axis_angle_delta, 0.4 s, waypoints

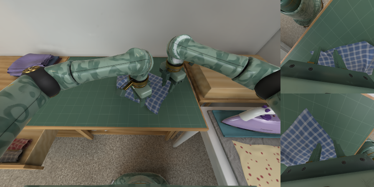R 535 -137 885, 0 1 -100, -85 -52 0, 40. L 452 6 881, -1 0 -100, 85 53 0, 40. Base. Head 0 52. Camera 178 0 1282, 62 0 -78, 0 -100 0

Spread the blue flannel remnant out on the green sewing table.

right position: 7.4 -4.1 -2.9; rotation: -0.01 -0.01 1.00 26.4
left position: 1.3 -9.7 -3.0; rotation: -0.01 -0.02 1.00 28.0
base: 0.0 0.0 0.0
head: 0.0 0.1
